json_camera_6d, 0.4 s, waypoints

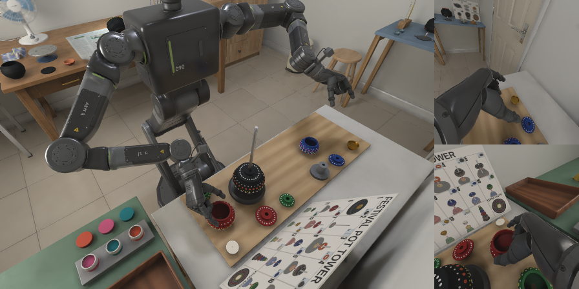R 6 205 718, 71 58 39, -23 71 -66, 56, tips 15 -1 125, 15 95 126, 6 44 74, -10 40 66, -22 39 59. L 483 -174 872, 34 94 3, -89 34 -31, 64, tips 15 7 124, 15 -100 125, 6 -44 74, -10 -40 66, -21 -39 60. Base. Camera 1515, -1 -68 -73
{"right": {"position": [0.006, 0.205, 0.718], "rotation": [0.663, -0.385, -0.642, -0.226, 0.714, -0.662], "gripper": 0.056, "thumb": [0.015, -0.001, 0.125], "index": [0.015, 0.095, 0.126], "middle": [0.006, 0.044, 0.074], "ring": [-0.010, 0.040, 0.066], "little": [-0.022, 0.039, 0.059]}, "left": {"position": [0.483, -0.174, 0.872], "rotation": [0.300, -0.079, -0.951, -0.890, 0.336, -0.309], "gripper": 0.064, "thumb": [0.015, 0.007, 0.124], "index": [0.015, -0.100, 0.125], "middle": [0.006, -0.044, 0.074], "ring": [-0.010, -0.040, 0.066], "little": [-0.021, -0.039, 0.060]}, "base": [0.000, 0.000, 0.000]}

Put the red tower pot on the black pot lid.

{"right": {"position": [0.008, 0.208, 0.721], "rotation": [0.663, -0.385, -0.642, -0.226, 0.715, -0.662], "gripper": 0.047, "thumb": [0.015, 0.007, 0.126], "index": [0.015, 0.086, 0.127], "middle": [0.006, 0.044, 0.072], "ring": [-0.010, 0.040, 0.064], "little": [-0.021, 0.039, 0.057]}, "left": {"position": [0.483, -0.174, 0.872], "rotation": [0.300, -0.079, -0.951, -0.890, 0.335, -0.309], "gripper": 0.064, "thumb": [0.015, 0.007, 0.124], "index": [0.015, -0.100, 0.125], "middle": [0.006, -0.044, 0.074], "ring": [-0.010, -0.040, 0.065], "little": [-0.021, -0.039, 0.059]}, "base": [0.000, 0.000, 0.000]}
